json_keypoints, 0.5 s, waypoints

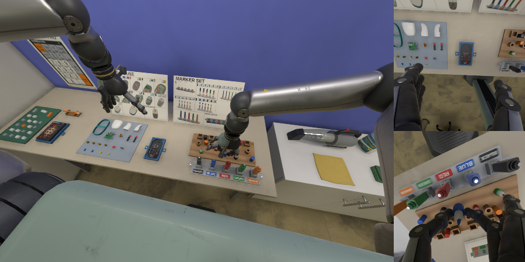R 438 -58 133, 1 -1 -100, 26 96 0, 18, tips 0 -20 145, 23 84 142, 0 16 147, -23 84 142. L 447 378 329, 0 0 -100, 0 -100 0, 126, tips 0 76 145, 23 -74 147, 0 -74 147, -23 -74 147. Base. Camera 127 17 710, 57 12 -81, 21 -98 0
{"right": {"points": [437.5, -57.2, 252.7, 433.3, -76.3, 132.8, 443.4, -39.7, 132.6], "thumb": [0.0, -19.7, 144.8], "index": [23.0, 84.5, 142.3], "middle": [0.0, 15.9, 146.8], "ring": [-23.0, 84.2, 141.8]}, "left": {"points": [446.6, 378.0, 448.8, 446.9, 305.4, 328.5, 446.9, 451.5, 329.1], "thumb": [0.0, 75.7, 144.9], "index": [23.0, -74.0, 146.6], "middle": [0.0, -74.0, 146.6], "ring": [-23.0, -74.0, 146.6]}, "base": [0.0, 0.0, 0.000]}

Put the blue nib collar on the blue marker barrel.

{"right": {"points": [396.3, -10.0, 266.8, 397.2, -21.5, 146.8, 396.3, 0.9, 146.7], "thumb": [0.0, -15.2, 143.5], "index": [23.0, 84.3, 142.4], "middle": [0.0, 8.2, 144.3], "ring": [-23.0, 84.1, 141.8]}, "left": {"points": [446.5, 377.9, 449.0, 446.7, 305.3, 328.8, 446.7, 451.4, 329.2]}, "base": [0.1, 0.1, 0.000]}
